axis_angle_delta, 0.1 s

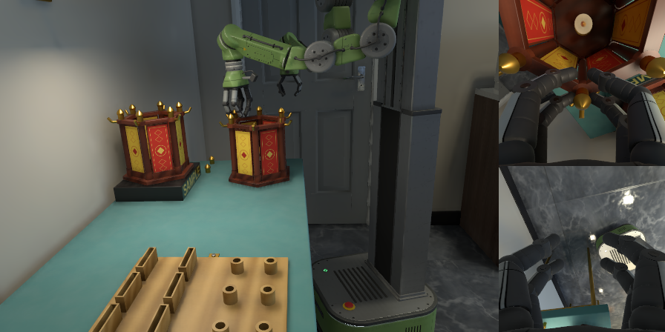R 152 -616 191, 0 0 -100, -90 43 0, 51, tips 18 -33 147, 18 33 147, -18 32 146, -18 -32 146. L 502 -28 217, -3 2 -100, 72 69 -1, 10, tips 18 13 145, 18 -13 145, -18 -15 146, -18 16 146. Base. Camera 681 1294 455, -14 -94 -31, -98 17 -6

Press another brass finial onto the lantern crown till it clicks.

right position: 0.0 0.0 0.0; thumb: 0.0 -0.1 0.0; index: 0.0 0.0 0.0; middle: 0.0 0.0 0.0; ring: 0.0 0.0 0.0
left position: 0.0 0.0 0.1; rotation: -0.63 -0.74 0.24 0.1; gripper: 0.0; thumb: 0.0 -2.7 -1.7; index: 0.0 3.7 -2.6; middle: 0.0 4.1 -3.0; ring: 0.0 -4.1 -2.9
base: 0.0 0.0 0.0
